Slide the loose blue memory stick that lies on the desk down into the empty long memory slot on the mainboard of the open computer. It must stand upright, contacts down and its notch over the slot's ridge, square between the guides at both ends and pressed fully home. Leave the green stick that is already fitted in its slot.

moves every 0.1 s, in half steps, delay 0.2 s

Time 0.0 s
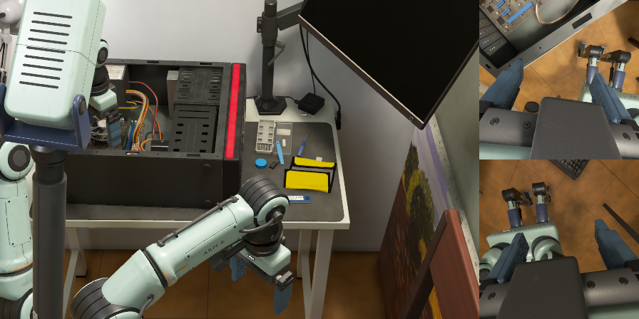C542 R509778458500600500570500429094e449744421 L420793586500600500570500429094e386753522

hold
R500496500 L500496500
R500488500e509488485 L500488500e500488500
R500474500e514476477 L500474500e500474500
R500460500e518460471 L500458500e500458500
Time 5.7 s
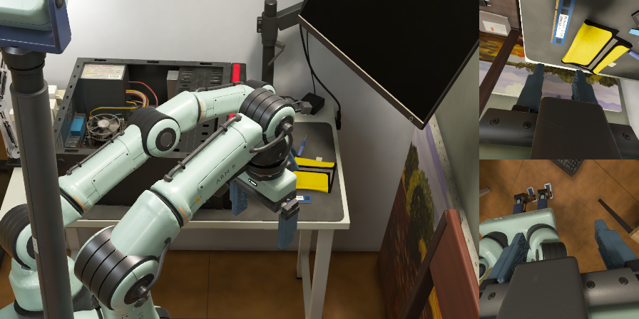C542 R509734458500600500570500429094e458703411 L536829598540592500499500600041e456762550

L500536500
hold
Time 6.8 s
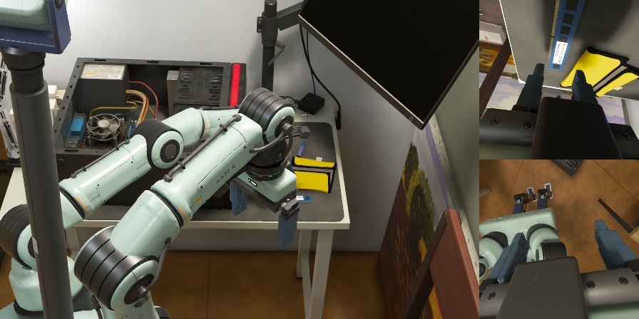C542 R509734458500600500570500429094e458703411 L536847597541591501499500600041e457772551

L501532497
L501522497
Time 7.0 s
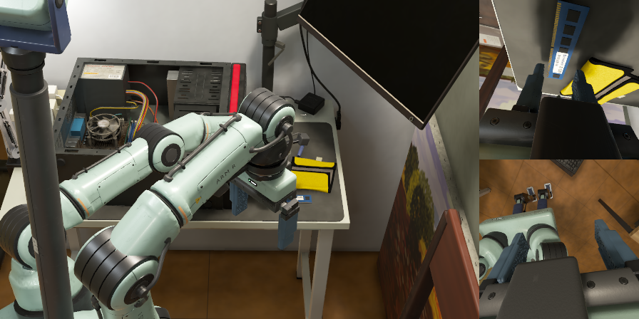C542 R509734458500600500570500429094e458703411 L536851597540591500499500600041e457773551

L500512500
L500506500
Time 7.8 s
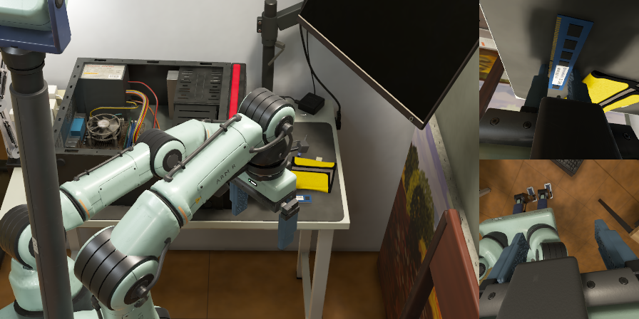C542 R509734458500600500570500429094e458703411 L536856597541591501499500600029e458777551

hold
R492512523504500505493 L500480500
R483526547508500509486 L500456500
R471544580518500516500 L501418502
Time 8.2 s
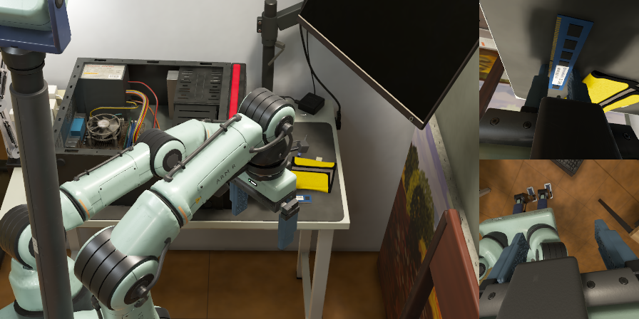C542 R509735459500600501570500429087e459703411 L536856597541591500499500600029e458776551

R462556604525502522492 L500392500
R455564622534502529500 L500368500
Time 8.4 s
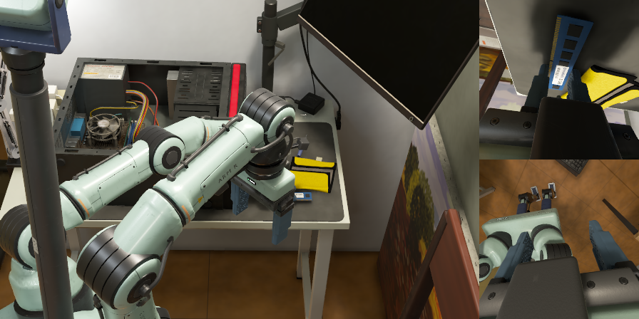C542 R508737462497600503570504429080e459703411 L536852597541591501499500600029e458775551

R449568633539502535493 L497352499
R446568639546502541500 L491346499500504500500
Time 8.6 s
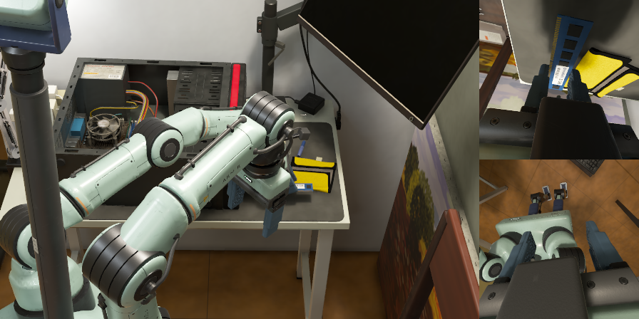C542 R505742471491599510569513429072e461703411 L536843597541591501499500600029e457769551

R445566641549504544493 L478346499500506500500
R447564640553504547500 L453358496500516500500
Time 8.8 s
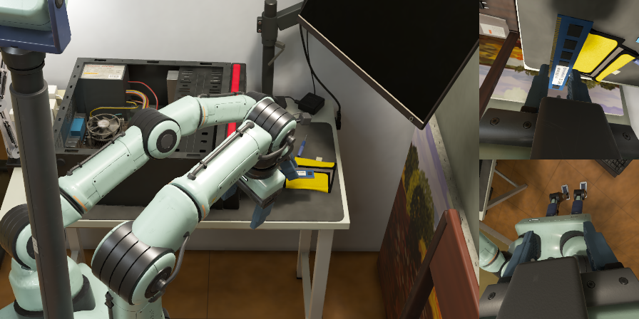C542 R499749485478595524566533432065e466703413 L535827597541591501499500600029e455758549

R447562640556504548492 L423372494498524501500
R449560640556504550500 L393396489498536501500
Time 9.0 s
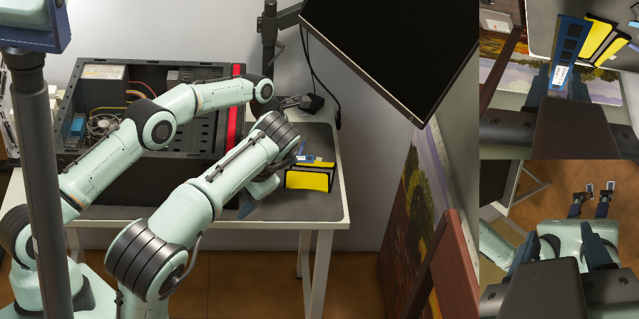C542 R495754497466586537560550438058e471703414 L533814597541591500502499600029e452751549

R449558640556506550493 L371420488498542501500
R453558638556506548500 L356444488500548500500
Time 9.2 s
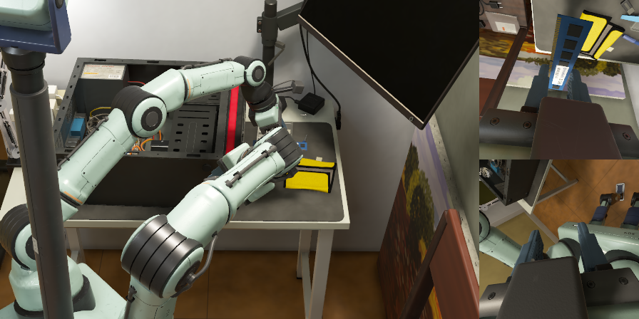C542 R490759508455574550551567447050e477703417 L525805596541591496511500599029e446742549

R454558635555506546493 L347460488500550500500
R456558635552504545500 L344468487498554501500
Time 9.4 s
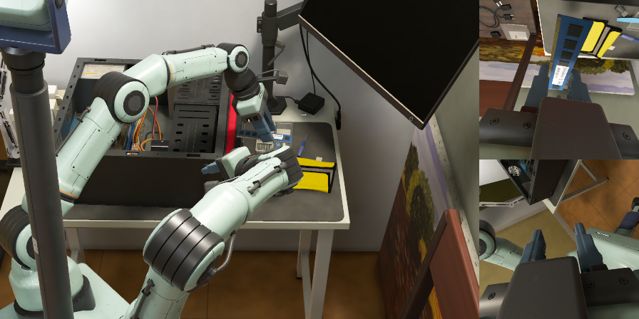C542 R487763517448562559542578455043e481704419 L517800595540591492520500598029e441737549

R457560632549504544493 L342470487499554503500
R457560634545504539500e641598624 L342470487499554503500
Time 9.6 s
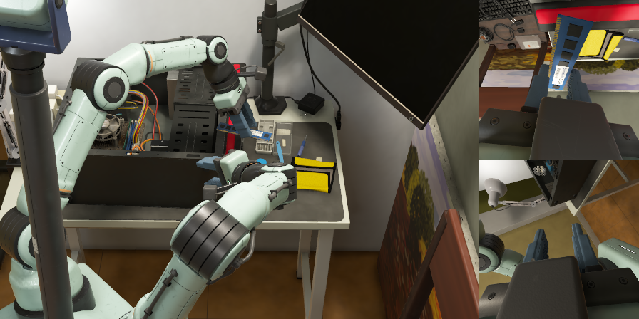C542 R482769531440540569527591470036e495708430 L501796594538591485538499593029e427728550

R459562631541504535500e631618631 L343470489500552500500
R458560629534504529500 L349472489498548501500
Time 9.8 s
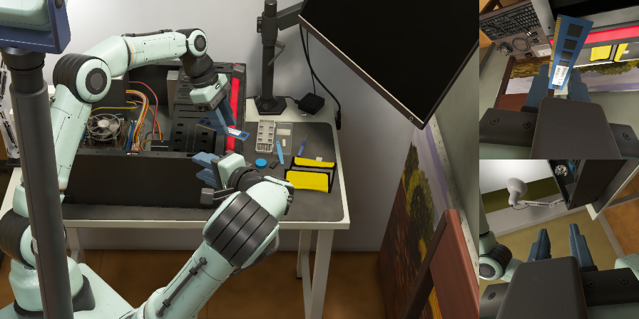C542 R479773539437527572518596480029e501711435 L491794593536591481548499588029e423726550

R457558623527504523500 L361474490498542501500
R453550614517504514500 L379478491498532501500
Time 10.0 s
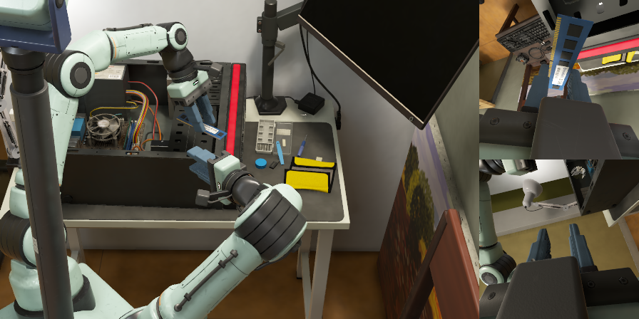C542 R475778550435513575508599490029e512720446 L478791592533591476560499580029e415722549

R453540603 L395482495498524501500
R454526585 L417484494500518500500
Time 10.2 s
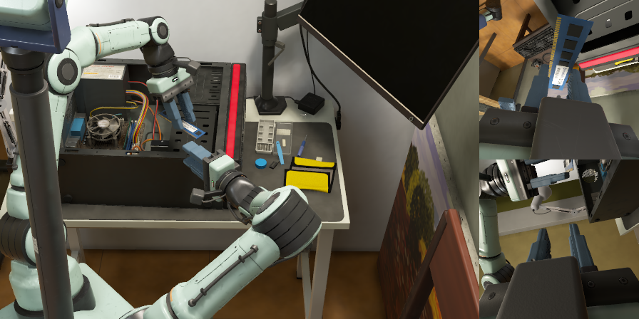C542 R471784563435501576500600499029e521735462 L464789591529591471571500570029e407719546

R458516570 L437488496501512502500
R466508552 L462492497
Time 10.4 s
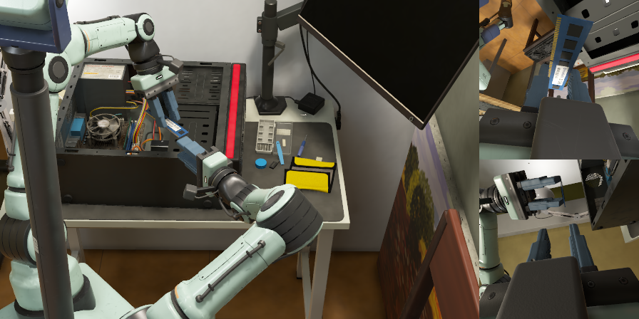C542 R466786570436500577499600500029e521740469 L456787590528591470575500566029e403717545

R475504537
R485502522
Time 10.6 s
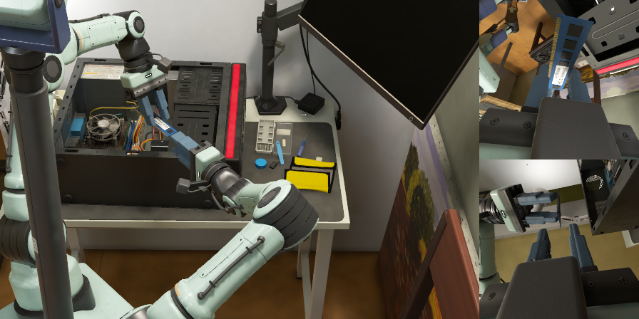C542 R463787575436500577500600500029e520743473 L452786590526591469577500564029e402716544

hold
hold
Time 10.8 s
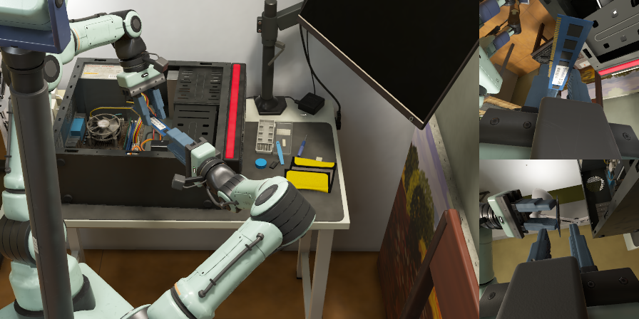C542 R461787578436500577500600500029e519743475 L451786590526592469577500564029e401716544

R500498500
hold
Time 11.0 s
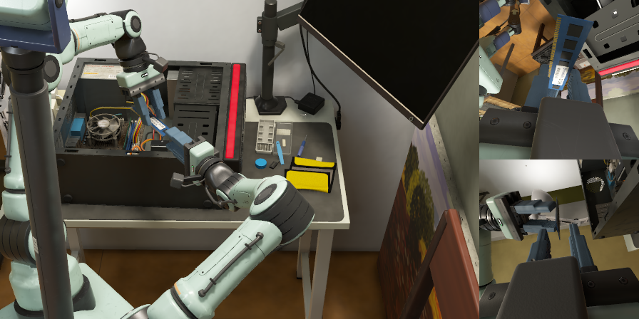C542 R461787578436500577500600500029e519744476 L451786590526592469577500564029e401716544

hold
R491500510
R483500521
R477498527
R479498527
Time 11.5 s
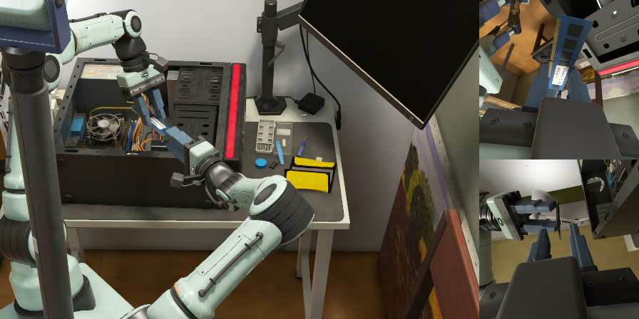C542 R461787579436500577500600500029e518744477 L452786590526592469577500564029e401716544

R485498520
R488500514500498500471 L500500500
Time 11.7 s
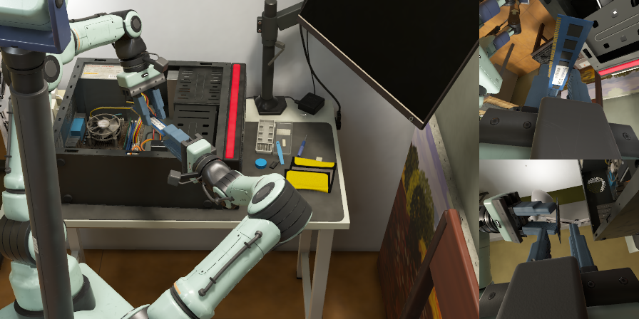C542 R459787581436500577500600500029e518744478 L452786590526592469577500564029e401716544

hold
hold
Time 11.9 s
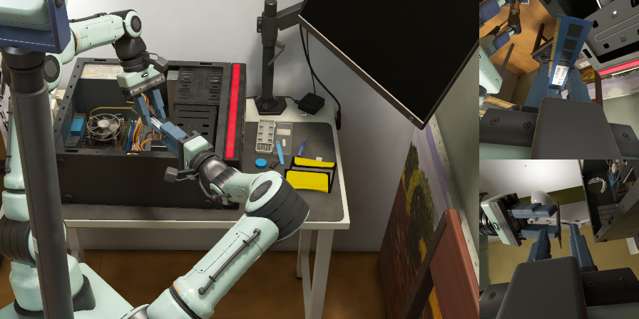C542 R457787583436500577500600500029e517745480 L452786590526592469577500564029e401716544

hold
L500500500500502500516
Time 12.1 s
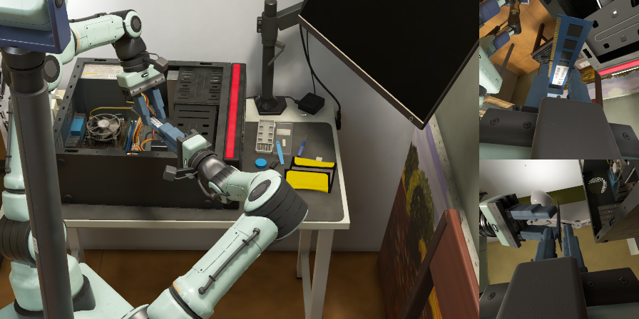C542 R457787583436500577500600500002e516745480 L451786590526592469577500564029e401716544

hold
hold
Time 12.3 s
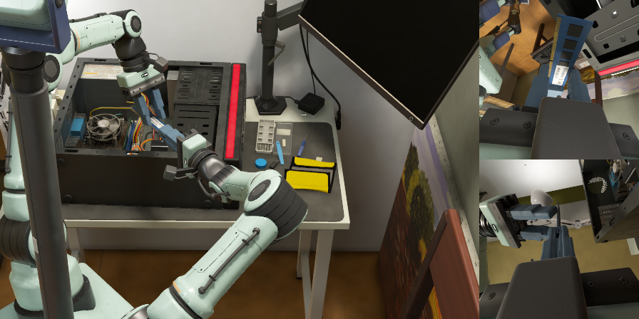C542 R457787583436500577500600500002e516745480 L451786590526592469576500564029e401716544

hold
L500498500
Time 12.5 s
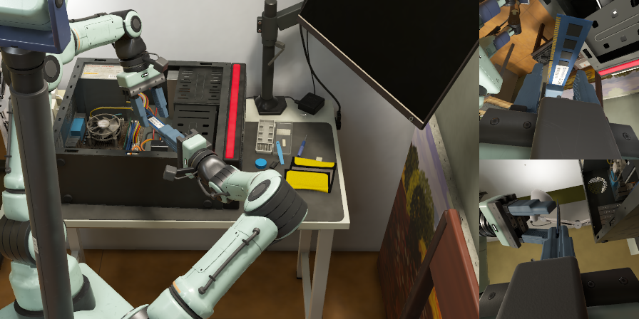C542 R457787583436500576500600500002e516745480 L451786590526592469577500564045e402716544

L500480500
R500500500502500499500 L500462500499502498497
R501498502509498492500 L499458498503518497500
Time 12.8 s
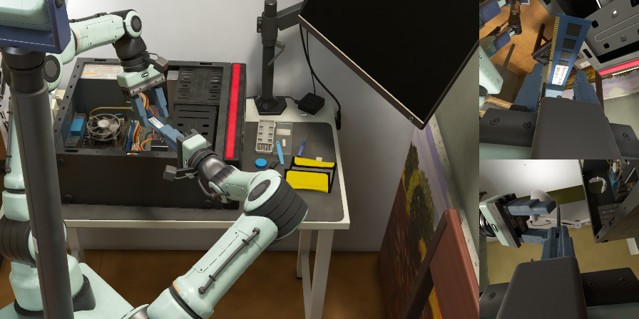C542 R457787583436500576500600500002e516745480 L451786590526592469577500564045e402716544

R503498503521496482500 L499468498508540492494
R504498505534494472500 L497480499513570490500
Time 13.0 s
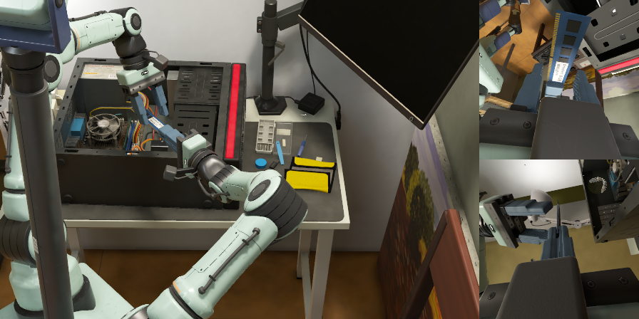C542 R457787583436500576500600500002e516745480 L451784590526591469577500564043e401716543

R505500507543492464500 L496486500516592487496
R505498507551488456500 L494488501519608483500
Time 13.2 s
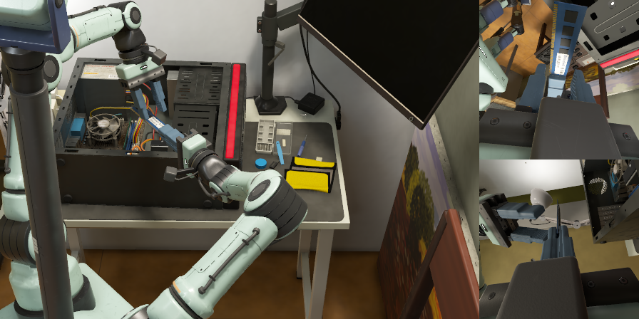C542 R457787584435499576504600504002e516746480 L451780590525592468582498557037e402716543

R504498505557486451500 L494488501521614482496
R503498503560486448500 L494488502523618482500
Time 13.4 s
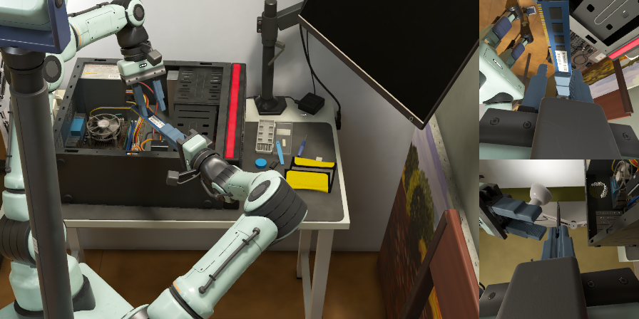C542 R457787584432496574516597520002e516748482 L451779590519592467595491528033e403717545

R503500503560486448500 L494488502523618482497
R503500503560488448500 L494488502521620482500
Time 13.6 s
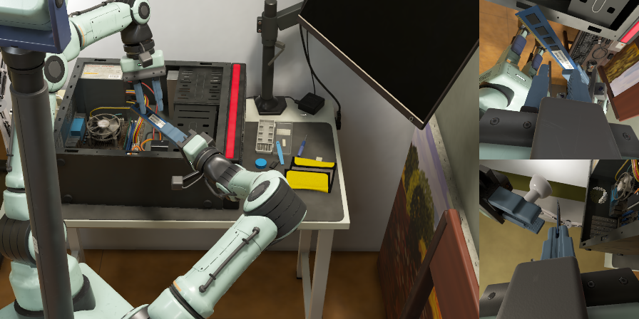C542 R458786585430494571525591532002e516749483 L451778590514593467599486504029e404717545

R502500504560486448500 L493490505521620482496
R502500504559488451500 L492492508523620482500
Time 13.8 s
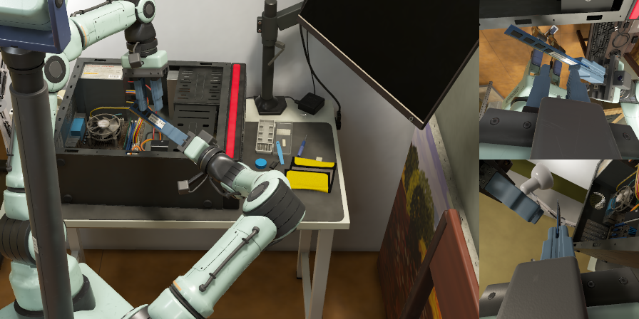C542 R458786585426493567536579549002e516750484 L450777590508595469593482469026e404717545

R502500504557486451500 L493498509522620480496
R503502503553488456500 L493504509522618480500
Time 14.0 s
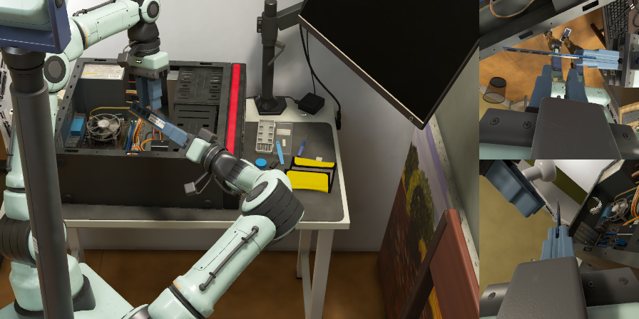C542 R458787585422493563545564563002e515752485 L450776590503596473576480439022e405717545

R504502505547490458500 L495510509521616482500
R504502505541492465500 L497512508520608485500
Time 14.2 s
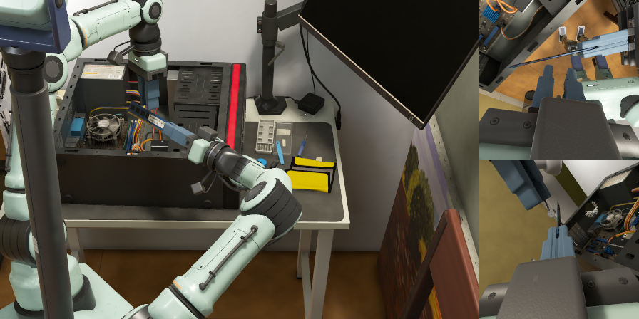C542 R458787585419494558550545574002e515753487 L449776591500598479550482415018e404716544

R504502505535492470500 L500512504518598486500
R503502503527494477500 L500512504516584487500
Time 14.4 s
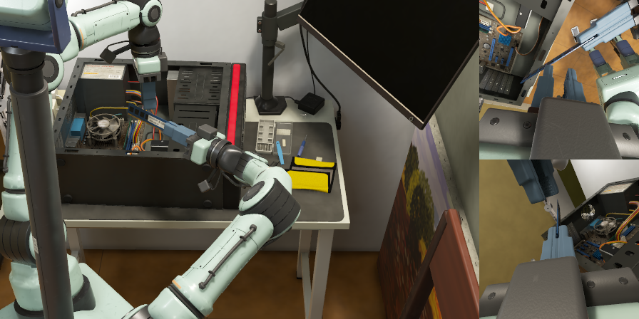C542 R459787586416497554552523582002e514754488 L448777592500599487510487401018e401714541

R503502503521496482500 L502510504512570488500
R501500502513498490500 L501508502509554492500
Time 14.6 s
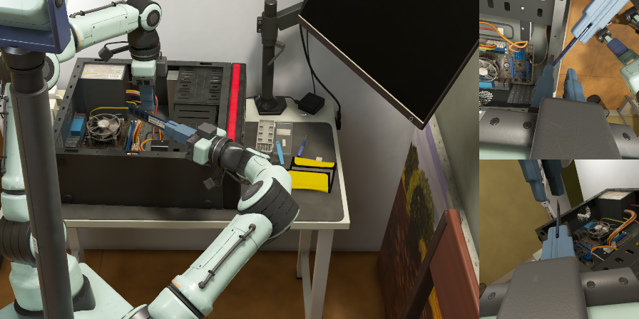C542 R459787586415498553552513584002e514754489 L448777592500600491488491401018e400714541

L501506502508540492500
hold
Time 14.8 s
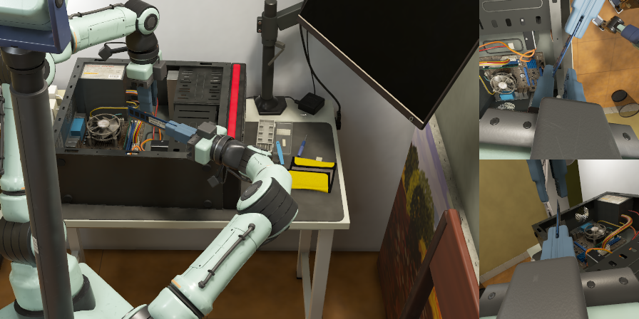C542 R459787586414500551551504586002e513755489 L448778593502600494466496406018e399713539

hold
R500500500500500500500 L500500500500502500500
